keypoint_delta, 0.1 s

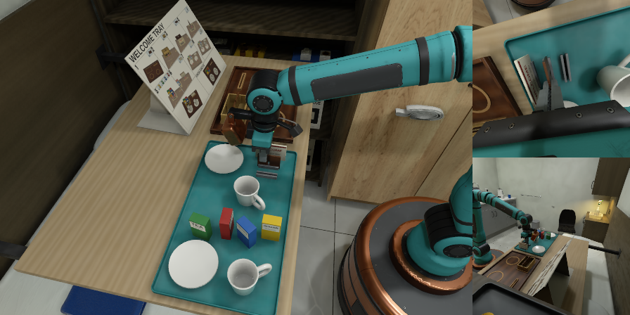R 53 679 611, 0 100 0, -22 0 -98, 3. Camera 727, -3 74 67, 100 4 0

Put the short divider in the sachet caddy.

R500495500499500495501500504
